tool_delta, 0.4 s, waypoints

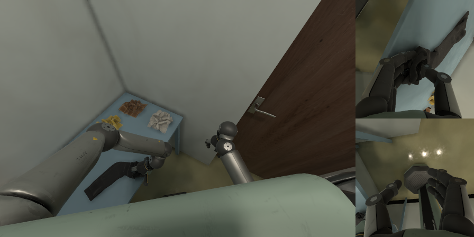R 217 722 292, 0 100 2, 85 1 -52, 57, tips 0 -38 145, 23 36 147, 0 36 147, -23 36 147. L -249 835 194, -62 79 -5, -78 -62 -4, 6, tips 0 11 144, 23 -6 145, 0 -13 146, -23 -7 146. Base. Head -9 54. Camera 1657, 0 81 58, 100 0 0

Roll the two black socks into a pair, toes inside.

R500500500500500500501t500500500i500501500m500500500r500500500 L501502500503500500494t500492497i500501500m500506498r500503499 B500500500
